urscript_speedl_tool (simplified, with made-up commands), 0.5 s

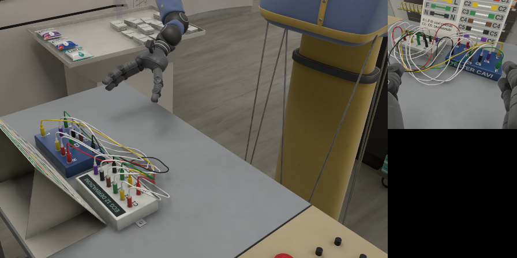R -176 672 1275, -44 41 -80, -88 0 48, 152, tips 0 -91 177, 15 90 178, -15 90 178. Base. Camera 836, 2 54 84, 100 -3 0

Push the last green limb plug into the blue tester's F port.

speedl(in_tool([0.000, -0.001, -0.001, -0.01, -0.01, 0.00]), a=5)
rq_move(0)
set_thumb([0.000, 0.000, 0.000])
set_index([0.000, 0.000, 0.000])
set_middle([0.000, 0.000, 0.000])
set_base([0.000, 0.000, 0.000])
